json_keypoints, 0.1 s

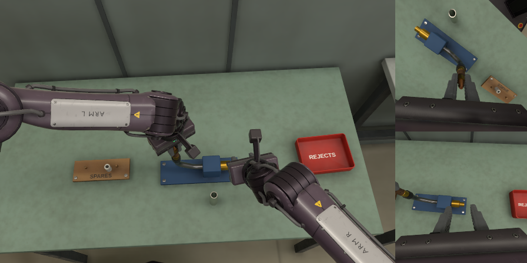R 501 -225 215, 52 22 -82, 40 -92 1, 37. L 501 -40 199, -1 0 -100, -71 70 1, 13. Base. Camera 172 -189 1052, 42 10 -90, 20 -98 -2
{"right": {"points": [438.5, -252.0, 314.1, 489.8, -199.4, 215.1, 512.5, -251.3, 215.5]}, "left": {"points": [502.0, -40.7, 319.1, 489.7, -28.9, 199.2, 513.1, -52.0, 199.0]}, "base": [0.0, 0.0, 0.000]}

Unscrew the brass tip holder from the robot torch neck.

{"right": {"points": [438.6, -252.1, 314.0, 489.9, -199.4, 215.0, 512.6, -251.4, 215.4]}, "left": {"points": [502.0, -40.5, 319.1, 493.5, -34.1, 199.2, 509.1, -46.5, 199.0]}, "base": [0.0, -0.2, 0.000]}
